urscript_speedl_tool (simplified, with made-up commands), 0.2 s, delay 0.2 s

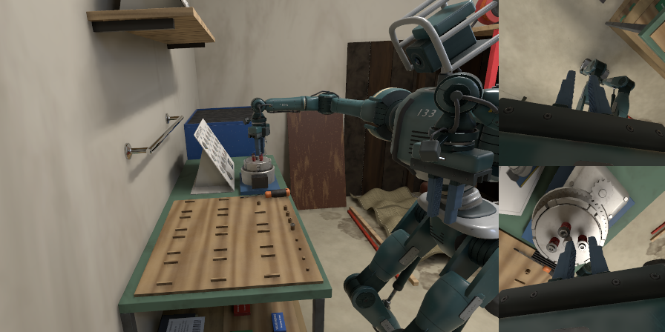R 31 384 1409, 1 100 -1, 57 0 82, 21. L 329 270 519, 1 100 0, -45 1 90, 21. Base. Camera 536, -1 30 95, 100 5 0

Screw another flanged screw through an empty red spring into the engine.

right: speedl(in_tool([0.000, 0.000, 0.003, 0.01, 0.00, 0.49]), a=5)
right: rq_move(230)
left: speedl(in_tool([0.000, 0.000, 0.000, 0.00, 0.00, 0.00]), a=5)
left: rq_move(206)
set_base([0.000, 0.000, 0.00])
